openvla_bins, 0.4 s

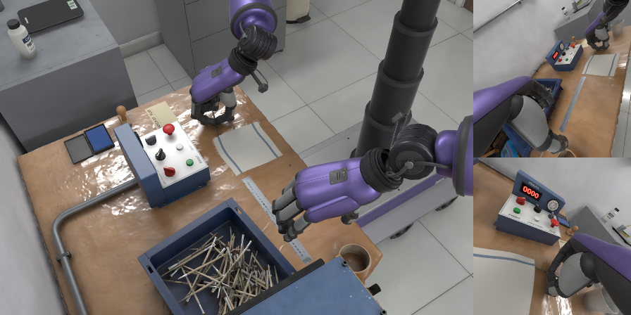R -71 -119 1518, 5 61 79, -100 7 0, 0, tips 29 70 196, 32 92 198, 11 77 114, -17 71 102, -38 71 92. L 202 143 1107, 5 61 79, 99 4 -9, 112, tips 26 -13 218, 37 -151 219, 7 -151 219, -22 -152 213, -48 -156 191. Camera 1129, -5 -61 -79

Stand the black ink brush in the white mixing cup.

126 100 104 128 128 128 0 128 128 128 128 128 128 128 128 128 128 130 126 128 128 128 128 128 128 128 128 128 170 128 128 128 128 128 128 128 128 128 128 128 128 128 128 128
